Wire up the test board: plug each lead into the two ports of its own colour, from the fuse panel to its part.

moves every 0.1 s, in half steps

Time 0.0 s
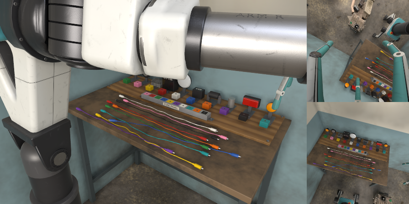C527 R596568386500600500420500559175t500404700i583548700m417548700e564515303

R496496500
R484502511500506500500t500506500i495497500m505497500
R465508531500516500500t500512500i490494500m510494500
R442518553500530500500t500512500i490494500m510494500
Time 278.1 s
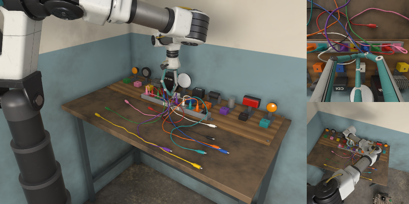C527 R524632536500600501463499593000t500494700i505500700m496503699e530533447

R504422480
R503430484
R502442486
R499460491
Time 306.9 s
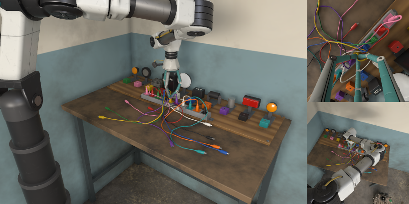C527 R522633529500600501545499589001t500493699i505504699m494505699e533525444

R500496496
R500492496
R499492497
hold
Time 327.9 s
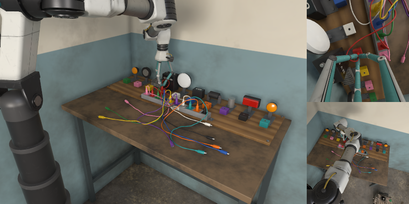C527 R513633567500600500400500493002t500493699i506504698m493503698e508525482

R498496495
R498494495
R498492495
hold
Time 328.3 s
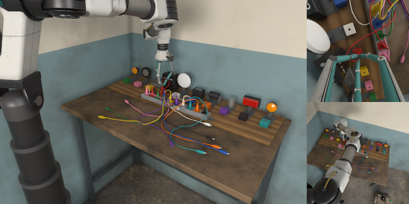C527 R513633567500600500400500493002t500493699i506505699m493503699e509525481

hold
R497494497t500505498i494495498m506497498
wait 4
R497494497
hold
hold
R495494496t500503499i495496498m505498499
R495496496t500497499i501500499m499501499
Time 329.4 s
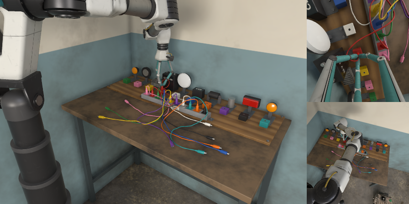C527 R513633567500600500400500493003t500493699i506505699m493504699e509524481

R495494496t500490500i508504500m493505500
R496488494t500489500i511505500m491506500
R496464494
R491440490
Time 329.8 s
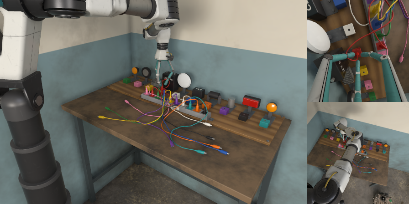C527 R513631567500600500400500493024t500481699i516509699m484509699e510524481

R474418476500502500500e535452474
R455412457499506502500
R438422441496518505500
R430440431494532508500
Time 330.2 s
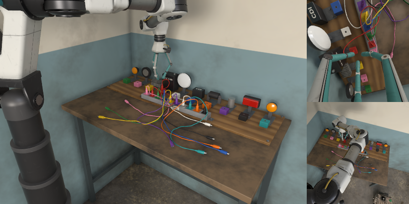C527 R508619562499600500400499497026t500481699i517510699m483510699e517516475

R420456422493542510500
R415466415493546510500
R407474408493546510500e537486449
R402480403493546510500e535488450
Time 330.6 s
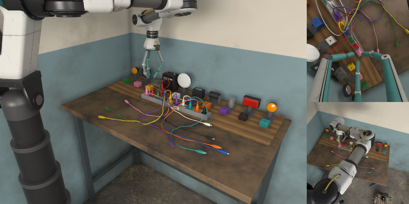C527 R495613550494600498402495520026t500481699i517510699m483510699e524513467

R399488400493544512500e532492451
R398494399493544512500e529496454
R398500399493542512500e527502453
R396506398493542510500
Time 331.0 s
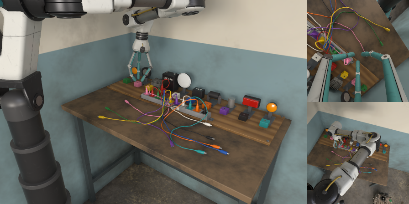C527 R479612534488599497410490542026t500481699i517510699m483510699e529511459

R396512398493544510500
R398518399493544510500
R403524402493546512500
R408532406493546512500
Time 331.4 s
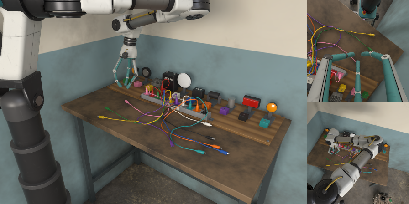C527 R463615519482598497423488563026t500481699i517510699m483510699e531514454

R416538416493548512500
R424544424494548513500
R438550436494550513500
R450556448495548511500e504534476
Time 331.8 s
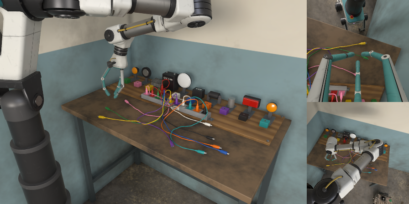C527 R450622507475597500443486581026t500481699i517510699m483510699e532520450

R463562460494542508500
R472566473495532507500
R482564481498520506500
R490558489
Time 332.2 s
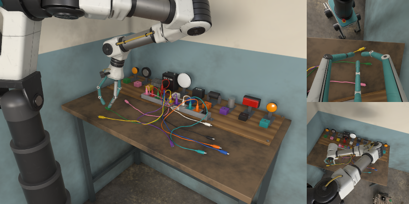C527 R446630502472596502459486590026t500481699i517510699m483510699e532526448

R496538494
R496520498
hold
hold
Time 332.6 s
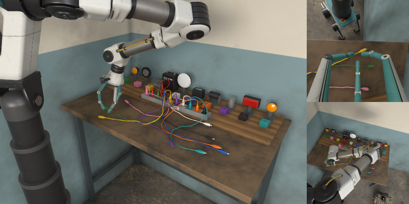C527 R445637501471596503462486591026t500481699i517510699m483510699e531528448

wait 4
R498500499
hold
hold
R498500499
hold
hold
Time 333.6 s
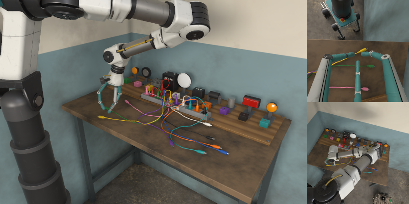C527 R445637502471596503462486591026t500481699i517510699m483510699e531528448

R482510501501512503500
R468520504500522504500t500510497i487493496m513493496
R457532503502530505500t500501500i498499500m502499500
R459534504502530505500t500506499i492496498m508496498
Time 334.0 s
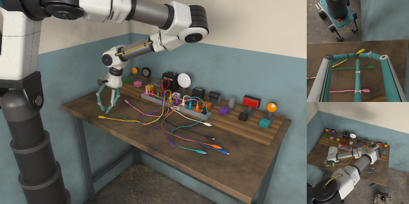C527 R442640502469595506470485594011t500487698i510505697m491506697e530532449

R464534502t500518494i478487490m522487490
R473532502501512503500t500501500i497499500m502498500
R484526502t500493503i509505504m491505504
R491520501t500492503
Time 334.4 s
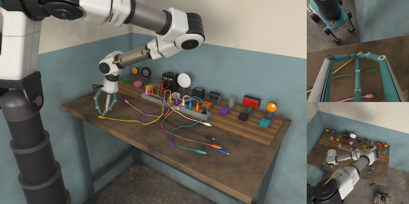C527 R437645503468594509479484597007t500488698i508504698m492504698e528537450

R496516500
R496514498
R494512499
R492508499i500501500
